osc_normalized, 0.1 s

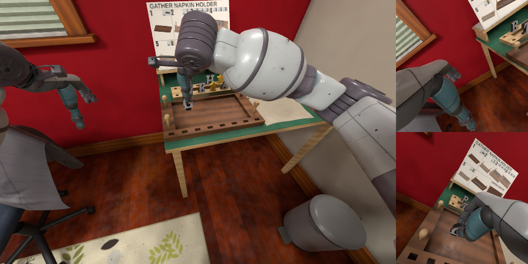R 724 -85 148, 8 0 -100, 99 -11 8, 10, tips 21 42 154, 30 70 155, 6 74 154. L 731 279 136, 0 0 -100, -100 0 0, 119, tips 22 14 152, 30 -130 154, 6 -130 154. Base. Camera 256 -18 460, 65 -15 -75, -23 -97 0

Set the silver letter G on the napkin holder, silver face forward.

[-0.069, 0.029, -0.014, 0.000, 0.000, 0.000, 1.00, 0.000, 0.000, 0.000, 0.000, 0.000, 0.000, 0.000, 0.000, 0.000, 0.000, 0.000, 0.000, 0.000, 0.000, 0.000, -1.00, 0.000, 0.000, 0.000, 0.000, 0.000, 0.000, 0.000, 0.000, 0.000, 0.000, 0.000, 0.000]
